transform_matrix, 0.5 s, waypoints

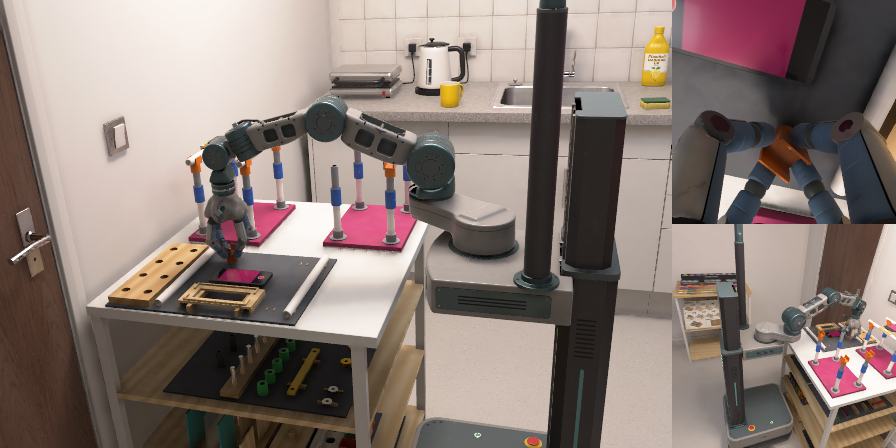R 709 -28 847, 0 0 -100, 87 -49 0, 29, tips 0 -24 156, 22 0 156, 0 24 157, -20 0 155. Base. Camera -64 1465 1578, 28 -88 -38, -96 -28 -6
matrix: 0.489 0.872 0.001 0.709 0.872 -0.489 0.000 -0.028 0.001 0.000 -1.000 0.847; gripper: 0.029; thumb: 0.000 -0.024 0.156; index: 0.022 0.000 0.156; middle: 0.000 0.024 0.157; ring: -0.020 0.000 0.155
base: 0.000 0.000 0.000

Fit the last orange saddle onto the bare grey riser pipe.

matrix: 0.826 0.563 0.003 0.612 0.563 -0.826 0.001 -0.103 0.003 0.001 -1.000 0.979; gripper: 0.014; thumb: 0.000 -0.014 0.152; index: 0.009 0.000 0.151; middle: 0.000 0.007 0.148; ring: -0.008 0.000 0.149
